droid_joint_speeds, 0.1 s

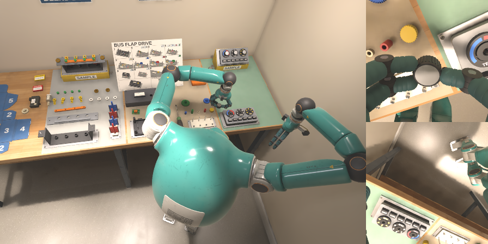R joints 3 132 20 126 -49 75 62, 290 -300 245, 0 0 -100, -93 36 0, 126, tips 0 -75 146, 12 74 147, -12 74 147. L joints 89 37 -71 93 -92 92 -10, 450 42 90, 0 3 -100, 9 -100 -3, 21, tips 0 21 129, 12 -17 131, -12 -17 131. Torso joints 484. Base. Camera -468 -24 1217, 53 16 -83, 39 -92 8

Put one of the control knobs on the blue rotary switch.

[0.00, 0.00, 0.00, 0.00, 0.00, 0.00, 0.00, 0.00, 0.000, 0.000, 0.000, 0.000, 0.000, 0.000, 0.000, 0.000, 0.000, 0.25, -0.78, -0.11, -1.00, -0.09, 0.00, -0.35, 0.95, 0.000, 0.000, 0.000, 0.000, 0.000, 0.000, 0.000, 0.000, 0.000, 0.000, 0.000, 0.000, 0.00]
